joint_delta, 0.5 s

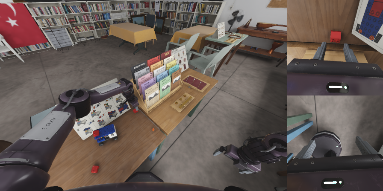R joints 63 109 -96 123 -58 -10 -39, 237 -451 104, -1 0 -100, -63 -77 0, 110. L joints 78 9 -105 45 -58 6 78, 634 70 61, 13 -16 -98, 77 64 0, 46. Torso joints 765. Base. Head 0 46. Camera 136 -4 718, 70 0 -72, 0 -100 0

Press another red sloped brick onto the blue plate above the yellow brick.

R500500500499500500500500 L494491497484506502495500 B500500500 E501501
